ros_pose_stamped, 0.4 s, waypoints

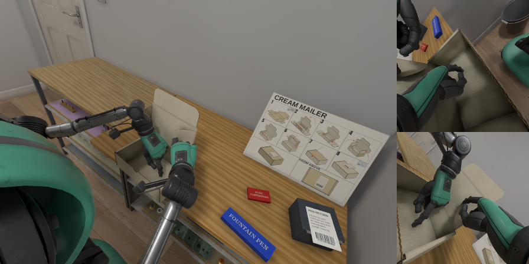R 455 -99 882, 57 21 -79, 53 64 56, 0, tips 33 78 95, 29 112 120, 5 40 64, -10 38 59, -22 38 54. L 429 24 787, 8 23 -97, -6 97 22, 0, tips 33 -78 94, 29 -110 121, 5 -40 64, -10 -37 59, -22 -37 55. Base. Camera 96 -361 1354, 67 41 -62, 60 -79 14
right_pose: {position: {x: 0.4551, y: -0.0994, z: 0.8823}, orientation: {x: 0.361, y: 0.875, z: 0.220, w: 0.236}}
right_gripper: {position: 0.0000}
right_thumb: {thumb_x: 0.0329, thumb_y: 0.0781, thumb_z: 0.0949}
right_index: {index_x: 0.0288, index_y: 0.1120, index_z: 0.1203}
right_middle: {middle_x: 0.0054, middle_y: 0.0404, middle_z: 0.0637}
right_ring: {ring_x: -0.0096, ring_y: 0.0376, ring_z: 0.0588}
right_little: {little_x: -0.0219, little_y: 0.0376, little_z: 0.0544}
left_pose: {position: {x: 0.4287, y: 0.0237, z: 0.7871}, orientation: {x: -0.024, y: 0.992, z: 0.113, w: 0.045}}
left_gripper: {position: 0.0000}
left_thumb: {thumb_x: 0.0327, thumb_y: -0.0778, thumb_z: 0.0944}
left_index: {index_x: 0.0292, index_y: -0.1102, index_z: 0.1211}
left_middle: {middle_x: 0.0055, middle_y: -0.0401, middle_z: 0.0640}
left_ring: {ring_x: -0.0096, ring_y: -0.0374, ring_z: 0.0589}
left_little: {little_x: -0.0219, little_y: -0.0375, little_z: 0.0547}
base: {forward: 0.0000, left: 0.0000, turn_left: 0.000}

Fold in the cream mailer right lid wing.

right_pose: {position: {x: 0.3715, y: -0.1340, z: 0.8909}, orientation: {x: 0.361, y: 0.912, z: 0.160, w: 0.113}}
right_index: {index_x: 0.0283, index_y: 0.1098, index_z: 0.1213}
right_middle: {middle_x: 0.0055, middle_y: 0.0400, middle_z: 0.0643}
right_ring: {ring_x: -0.0097, ring_y: 0.0377, ring_z: 0.0587}
right_little: {little_x: -0.0214, little_y: 0.0377, little_z: 0.0547}
left_pose: {position: {x: 0.4277, y: 0.0290, z: 0.7720}, orientation: {x: -0.028, y: 0.987, z: 0.150, w: 0.045}}
left_thumb: {thumb_x: 0.0327, thumb_y: -0.0781, thumb_z: 0.0949}
left_index: {index_x: 0.0275, index_y: -0.1056, index_z: 0.1229}
left_middle: {middle_x: 0.0055, middle_y: -0.0397, middle_z: 0.0648}
left_ring: {ring_x: -0.0097, ring_y: -0.0374, ring_z: 0.0588}
left_little: {little_x: -0.0218, little_y: -0.0375, little_z: 0.0547}
